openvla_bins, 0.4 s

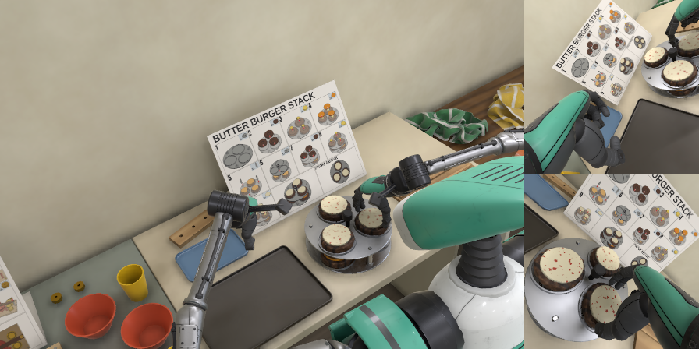R 278 102 1302, 12 76 64, -60 -47 65, 70, tips 15 5 124, 23 89 125, 6 89 126, -10 41 60, -22 40 55. L -22 137 1158, 11 76 65, -5 65 -76, 23, tips 17 -21 106, 16 -73 108, 6 -44 74, -10 -40 66, -21 -40 59. Base. Camera 1038, -11 -76 -64

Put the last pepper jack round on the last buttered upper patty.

133 112 121 128 126 126 215 128 126 128 128 130 128 128 130 128 128 127 132 128 128 130 128 128 128 128 128 128 61 128 128 128 128 128 128 128 128 128 128 128 128 128 128 128 128 128 128
